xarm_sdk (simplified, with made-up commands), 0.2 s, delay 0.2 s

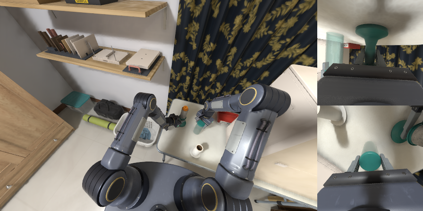R 500 -260 124, 0 0 -100, 74 67 0, 58. L 573 -131 62, 54 -71 -45, 80 60 0, 31. Base. Camera 50 9 842, 64 8 -77, 13 -99 0
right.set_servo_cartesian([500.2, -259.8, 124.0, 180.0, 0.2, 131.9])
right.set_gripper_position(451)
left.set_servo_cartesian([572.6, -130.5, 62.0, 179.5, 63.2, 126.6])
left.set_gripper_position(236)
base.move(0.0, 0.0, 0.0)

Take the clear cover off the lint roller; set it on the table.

right.set_servo_cartesian([499.9, -259.4, 123.1, 179.9, 0.3, 132.0])
right.set_gripper_position(651)
left.set_servo_cartesian([572.4, -131.2, 60.1, 179.6, 63.1, 126.7])
left.set_gripper_position(0)
base.move(-0.1, 0.1, 0.0)
